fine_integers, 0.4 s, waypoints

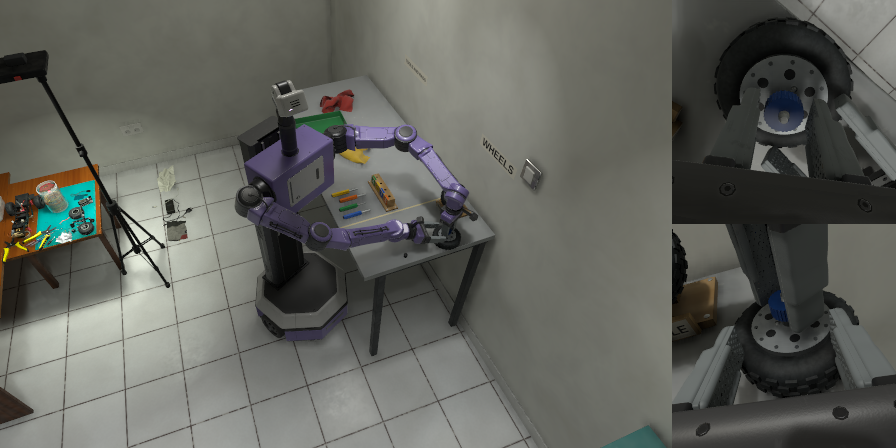R 590 302 54, 58 77 -28, 80 -60 0, 70. L 616 329 65, 0 0 -100, -2 -100 0, 39. Base. Camera 1120 -900 1523, -45 48 -75, 74 67 -2
59020,30230,5382,-19265,-9688,-14515,6992,61616,32873,6539,31412,-355,69,3858,0,0,0

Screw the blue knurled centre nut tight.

59449,30102,3824,-19642,-9696,-14231,6970,61977,33114,6242,27981,14189,-103,3857,16,0,-3
